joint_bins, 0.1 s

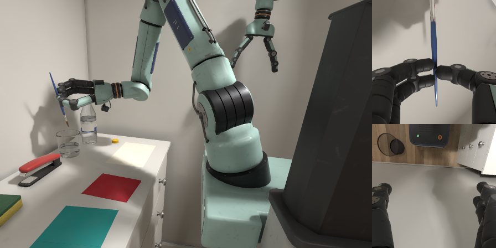R joints -44 28 5 80 -49 107 -72, 443 78 1258, 0 0 -100, 0 100 0, 152, tips 0 -92 177, 15 90 178, -15 90 178. L joints 20 20 -34 130 -137 93 67, 178 773 1094, -47 87 -13, -79 -48 -38, 0, tips 0 14 158, 15 -9 160, -15 -9 159. Torso joints 531. Camera -443 293 1237, 95 5 -29, 8 -99 9

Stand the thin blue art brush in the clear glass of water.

128 128 128 128 128 128 128 255 128 128 128 128 128 128 128 128 128 129 131 128 128 128 127 131 0 128 128 128 128 128 128 128 128 128 128
